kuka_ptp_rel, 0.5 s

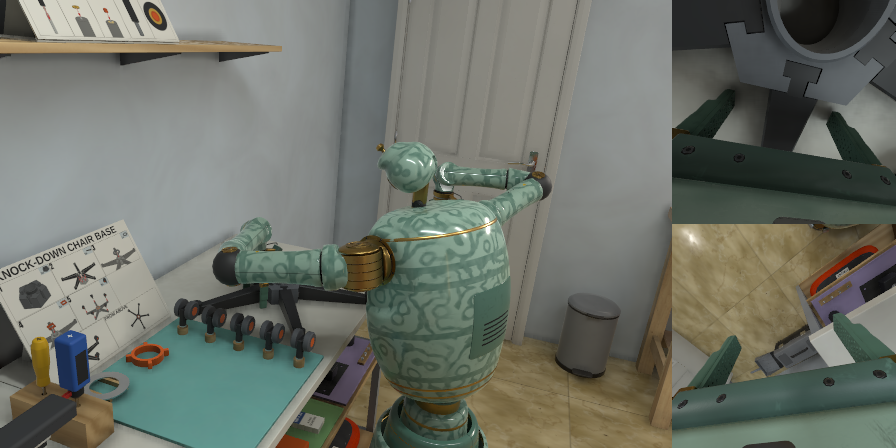R joints 61 113 -37 133 141 -105 61, 328 -428 161, 0 -1 -100, 0 100 -1, 110. L joints 95 38 -86 95 115 -107 167, 561 190 19, 0 0 -100, -97 23 0, 110. Torso joints 190. Base. Camera -636 1159 791, 64 -70 -32, -72 -69 7

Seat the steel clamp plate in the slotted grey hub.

L: PTP_REL {A1 6.44, A2 4.24, A3 0.21, A4 3.21, A5 8.46, A6 -5.50, A7 -0.69}
L: GRIP(110.0)
